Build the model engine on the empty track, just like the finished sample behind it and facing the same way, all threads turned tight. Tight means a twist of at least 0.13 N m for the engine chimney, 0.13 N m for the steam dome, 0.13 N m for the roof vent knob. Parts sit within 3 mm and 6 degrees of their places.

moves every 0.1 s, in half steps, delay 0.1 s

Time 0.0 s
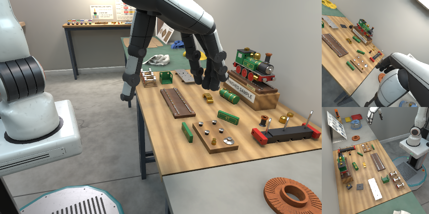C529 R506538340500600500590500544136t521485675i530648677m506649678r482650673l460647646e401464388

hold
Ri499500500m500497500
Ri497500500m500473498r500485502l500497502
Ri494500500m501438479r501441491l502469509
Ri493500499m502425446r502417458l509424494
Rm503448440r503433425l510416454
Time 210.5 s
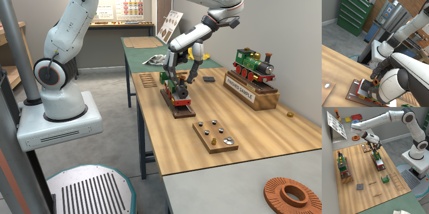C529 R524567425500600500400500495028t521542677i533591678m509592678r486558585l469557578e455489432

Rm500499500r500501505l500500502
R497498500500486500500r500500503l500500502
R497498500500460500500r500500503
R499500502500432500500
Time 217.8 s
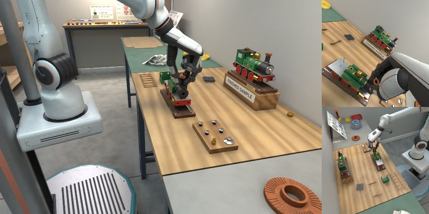C529 R523568425500600500598500522005t520553676i535579678m508580677r485561580l469559573e395474434

R500496503498534499500t505514496
R500498503498532499500
R500498503497532500500
R500498503497532500500
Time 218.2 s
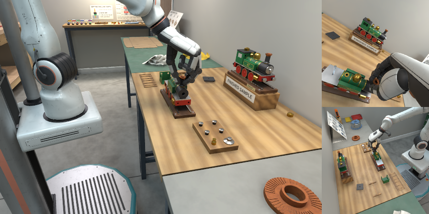C529 R523568425500600501600500499005t521553676i535579678m508580677r485561580l469559573e392475434

R500498503498532499500
R500498503500532500500
R502498501499536502500
R502498501499540502500
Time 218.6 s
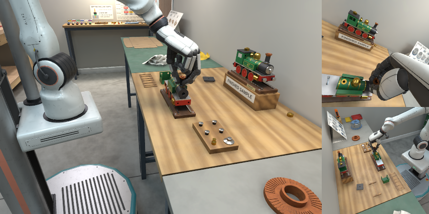C529 R523568425501600501597500475005t521554676i535580678m508580677r485561580l469559573e390475432

R500498503497544500500
R503498503497552500500
R503498503497566500500t504513496i497491497
R503498503499578502500
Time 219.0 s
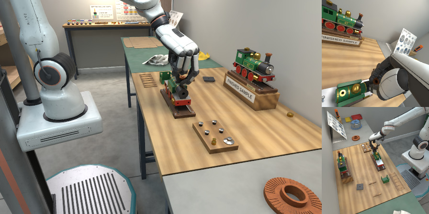C529 R523568425501600500582500443005t521554676i535580678m508581677r485561580l469559573e394475431

R504498501499586502500
R504498501499592502500
R504498501497598503500
R506498499497598503500
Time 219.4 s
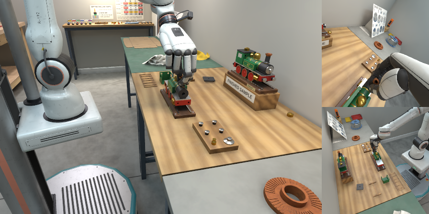C529 R523568426502600501532500405005t521554676i534580678m508580677r485561580l469559573e411474433

R504498498500600503500
R503498497500602503500
R503498497500602503500
R503498497500600503500
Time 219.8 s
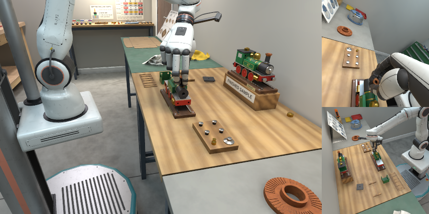C529 R524568426502600500458500409005t521554676i534580678m508580677r485561580l469559573e435479438

R501498496502602501500
R501498496502598501500
R501498496502586501500
R500498497502570501500
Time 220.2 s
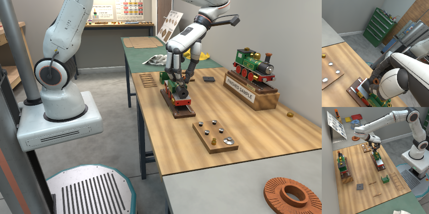C529 R525568425501600499407501463005t521554676i534580678m508581677r485561580l469559573e452486435

R497498497502540501500
R498496499
R498496499501502498500
hold
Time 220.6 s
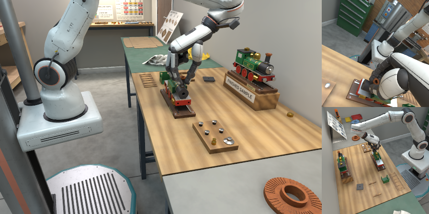C529 R525568425500600499400500495005t522554676i534580678m508581677r485561580l469559573e456489432

hold
Rt503510497i498493498m500496499
Rt501503499i499498499m500499499
Rt500499500i500501500m500501500
Rt500499500
Rt500498500i500501500m500502500
Rt500498500i500502500m500502500
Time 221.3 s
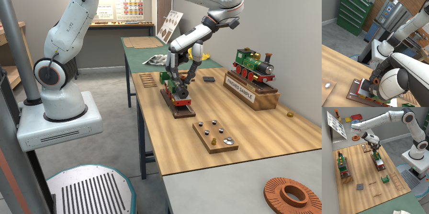C529 R525567425500600500400500496009t521552676i534582679m508583678r485561580l469559573e456489432

Rt500494500i500506500m500506500r500499502l500499502
Rt500491500i500509499m500510500r500500505l500500504
Ri500507499r500498505l501497507
Ri500503500m501502500r501496506l501499504
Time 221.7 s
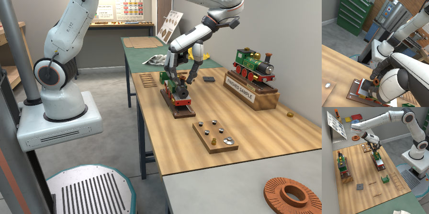C529 R525567424500600500400500496024t521545676i534590678m508591677r485560583l469559576e456489432

R497500500500496500500r501497506l501497505
R497500500500472500500r500498505l501498504
R497498503500444500500l501498504
R497496503500420500500r500500503l501500503
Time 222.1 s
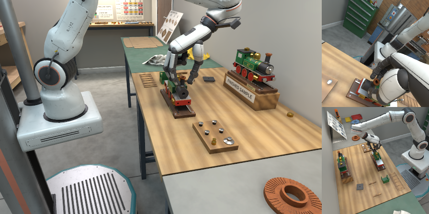C529 R525568425500600500402500481027t521542676i534591678m509591677r486556591l470555582e455488433

R496498502500406500500
R496498502498400499500r500501502
R496496502498398499500
R496494502498398499500
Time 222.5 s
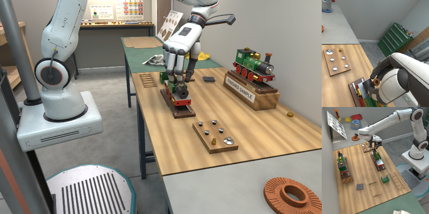C529 R525568425500600501446500416027t521542676i534591678m509591677r486557594l470555585e439480438

R496496502498398499500
R494496501498398499500
R494496501500400497500
R496496499500404497500
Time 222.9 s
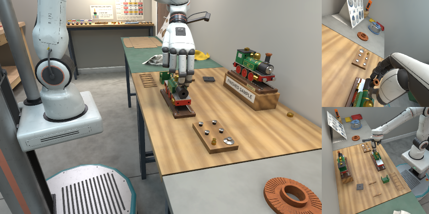C529 R524567425499600500510500401027t521542676i534591678m509591677r486557594l470555585e423475436

R496498499500406497500
R496498499501410498500
R494498498501418498500
R497498497501430496500
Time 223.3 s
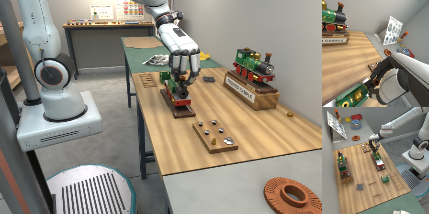C529 R523568426498600500572501431027t521542676i534591678m509591677r486557594l470555585e401474431

R497496497501442496500
R497496497503450497500
R500498497503460497500
R500498497501464498500
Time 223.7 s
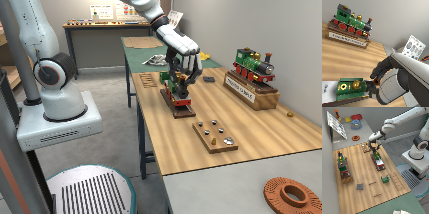C529 R523567425499600499594500467027t521542676i534591678m509591677r486557594l470555585e392475431

R500498497501466498500
R500498497501468498500
R500500497501468498500
R500500497501468498500
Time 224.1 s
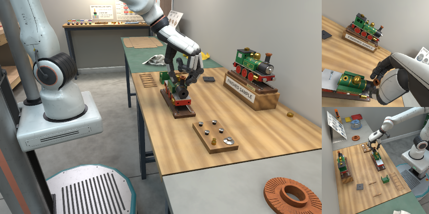C529 R523567425500600499600500492027t521542676i534591678m509591677r486557594l470555585e391475433

R500498497501468498500
R500498497502468501500
R498500499502466501500
R500500500503462500500
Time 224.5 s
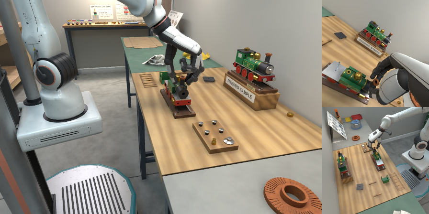C529 R523567425500600499598500517027t521542676i534591678m509591677r486557594l470555585e394475434

R501498498501458498500
R501500498500454500500
R500502497502450501500
R500500497502444501500
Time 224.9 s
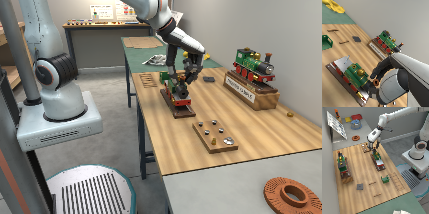C529 R523567425501600499587500549027t521542676i534591678m509591677r486557594l470555585e400474433

R500500497502440501500
R500500497502432501500
R500502497500428503500
R501502498500424503500
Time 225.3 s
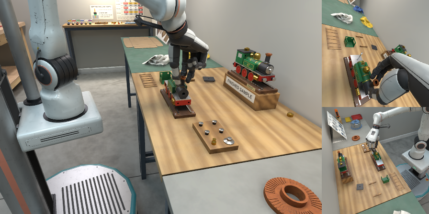C529 R523567424502600499548500588027t521542676i534591678m509591677r486557594l470555585e418475427

R501502498500422503500
R501502498499420504500
R501502498499420504500
R501502498499432504500
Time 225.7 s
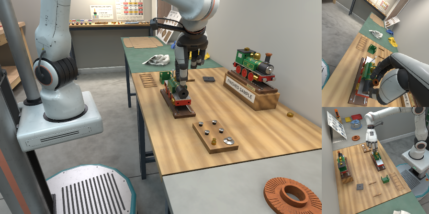C529 R524567424502600500497501600027t521542676i534591678m509591677r486557594l470555585e431478423

R500500500499448504500
R498500499499470504500
hold
hold
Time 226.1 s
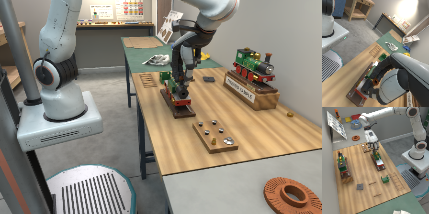C529 R524567424501600500465500594027t521542676i534591678m509591677r486557594l470555585e442482422

R497500500
hold
hold
Rt500504500i500495500m500496500
R499498502
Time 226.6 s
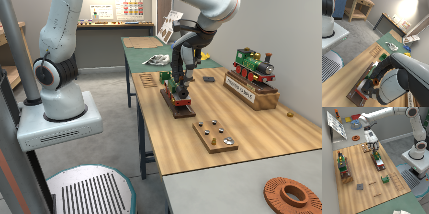C529 R524568424500600500466500594025t521543676i534590678m509590678r486557594l470555585e443482422

Rt500504500i499494500m500496500
Rt500504500i499494500m500496500
Ri500494500m500496500
Rt500504500i500494499m500496500
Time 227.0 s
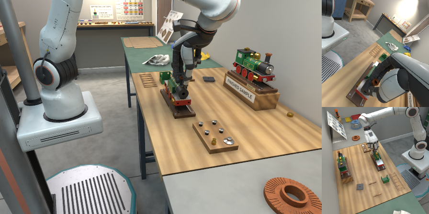C529 R524568424500600500466500594013t521548676i534583679m509584678r486557594l470555585e443482422

Rt500504500i500500499m500496500
Rt500504500m500496500
Rt500499500m500495500
R498498499500504500500t500502499i499498499m500499499
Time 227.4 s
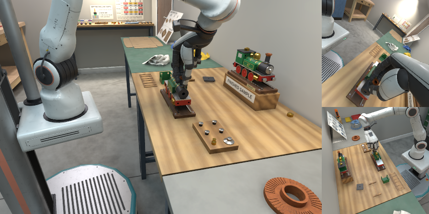C529 R524568424500600500466500594009t521551677i534583678m509581678r486557594l470555585e443482422

R498500499500522500500t501508498i499495499m499498498r500501497l500501497
R497500500500542500500t501511497i499494499m499497498r500500496l501500496
R496498499500560497500t501510497i499494499m499496498r500500496l501501496
R496498502500576497500t502511496i499493498m500495498r500500496l501501496
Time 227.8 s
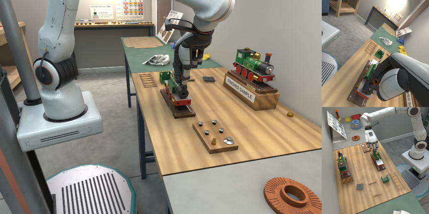C529 R524568424499600499487501599007t521553676i534581678m509580677r486557590l470556581e440481422

R496498502500580497500r500500496l501501496
R496498502500582497500t502511497r500501496l500501497
R496498502500578497500r499501496l500501497
R496498502500574497500
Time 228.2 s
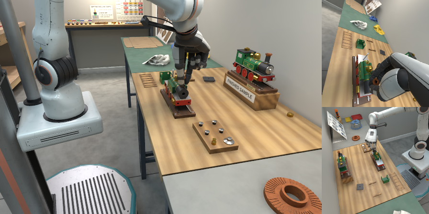C529 R524568424499600499545501589006t520553676i534581678m509579677r486558585l470557577e423476426

R496498505498572496500r499501496l500501497
R496498505498564496500
R497498503500558497500t503512496l500501497
R497498503500554497500t504512496r500502498
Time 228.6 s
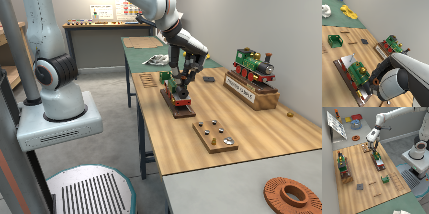C529 R523568424499600500583501555006t520553676i534580678m509580677r486558581l469559574e407474431

R499498504497550497500
R499498504497544497500
R499498504498540499500
R499500504500538500500
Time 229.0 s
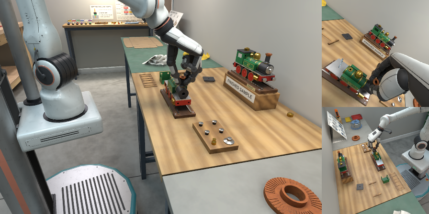C529 R523568424500600500598500522006t520553676i534580678m509580677r486560580l469559572e397474434

R499500504498534499500
R499498504498532499500
R500498503498532499500
R500500503500532500500
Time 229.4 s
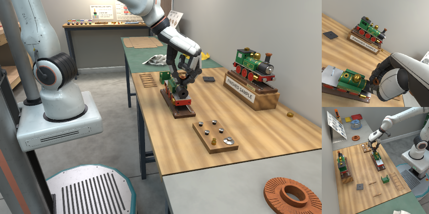C529 R523568425500600500600500496006t520553676i534581678m509580677r486560580l469559572e392475434

R499498504499532502500
R500498503499532502500
R500500503498536499500
R500498503498540499500
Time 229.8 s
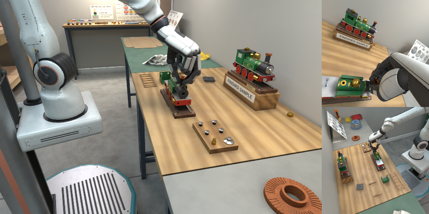C529 R523568425500600501596500471006t520553676i534581678m509580677r486560580l469559572e391475432

R500498503499546502500
R502500504499554502500t504511497i498493497r500501499
R503498503499566502500
R503498503499578502500
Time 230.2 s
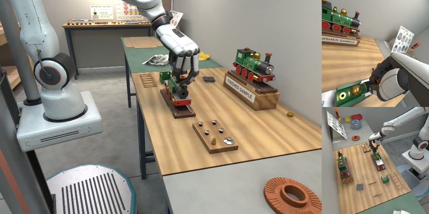C529 R523568425501600501578500437006t521553676i534581678m509580677r486561579l469559572e394474431

R503498503499584502500
R503498503499590502500
R504498501499596502500
R504498501497598503500
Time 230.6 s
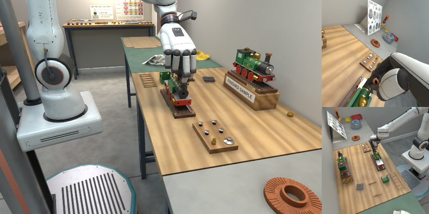C529 R524568426502600501515501401006t521553676i534581678m509579677r486561579l469559572e417474434

R506498499499602504500
R504498498500602503500
R503500497500602503500
R503498497500604503500
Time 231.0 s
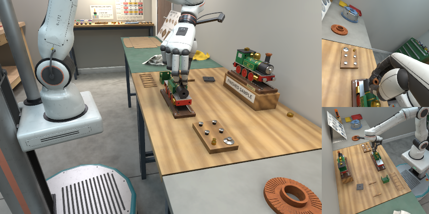C529 R524568425501600500441500419006t521553676i534581677m509579677r486561579l469559572e440481438

R501498496502602501500
R501500496502600501500
R498498496502586501500
R498498496502568501500
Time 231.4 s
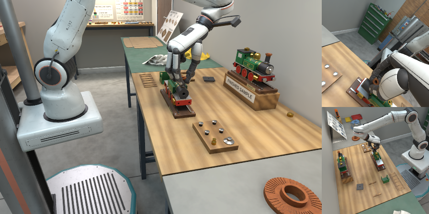C529 R525568425501600499404500471006t521553676i534581677m509579677r486561579l469559572e452486435

R498498496503538500500
R498498499501514498500
hold
R498498499
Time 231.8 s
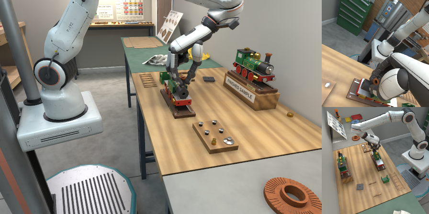C529 R525568425501600500400501496006t521553676i534581677m509579677r486561579l469559572e456489432

Rt502509497i499494498m500498499
Rt501503499i499498499m500499499
Rt500499500i500501500m500501500
Rt500499500i500501500m500501500
Rt500498500i500502500m500502500
Rt500498500i500502500m500503500
Rt500494500i500506500m500507500r500499502l500499502
Rt500492500i500507500m500510500
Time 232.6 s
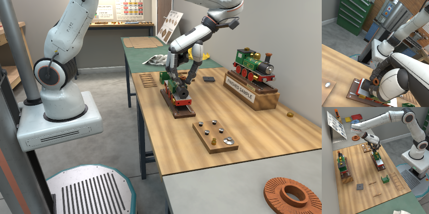C529 R525568425501600500400501496011t521550676i534584678m509582677r486561579l469559572e455489432

Rr500497509l500499506
Rm500503501r500498506l502496506
R497498500500496500500l501498507
R497498500500472500500r500500503l501499506
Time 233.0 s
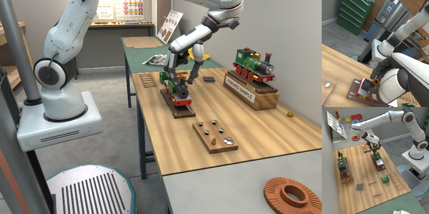C529 R525568425501600500400501496027t521543676i534591678m509592677r486558587l469557578e455489432

R499498502500444500500
R496498505500420500500r500500503
R495498503500406500500r500500503l500500501
R496496502498400499500r500500503
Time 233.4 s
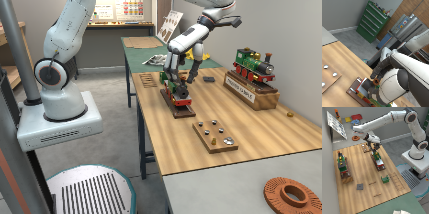C529 R525568425501600501413501450027t521542676i534591678m509591678r486558590l470556584e448484437

R496496502498400499500r500500503
R496496502498398499500
R496496502498398499500
R496496502498400499500
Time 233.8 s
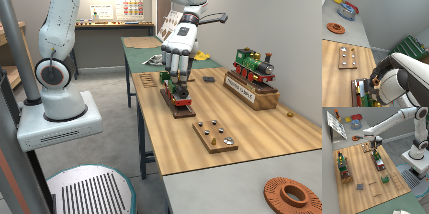C529 R525568425500600501463501407027t521542676i534591678m509591678r486558594l469556584e434478438

R494498501498400499500
R493498499500402497500
R493498499501404498500
R496498499501412498500
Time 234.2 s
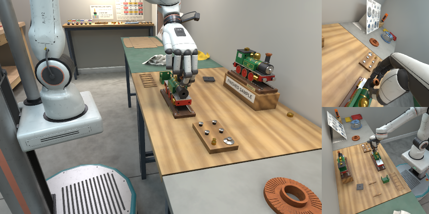C529 R524568426499600500537500407027t521542676i534591678m509591678r486558594l469556584e411474433

R496498499501418496500
R496498499501432496500
R497496497503442497500
R500498497501452498500
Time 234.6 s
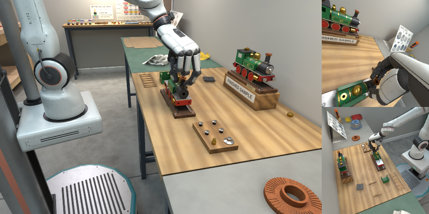C529 R523568426499600499584500446027t521542676i534591678m509591678r486558594l469556584e395474431

R498498496501458498500
R498498496503464497500
R500498497503468497500
R498498499501468498500
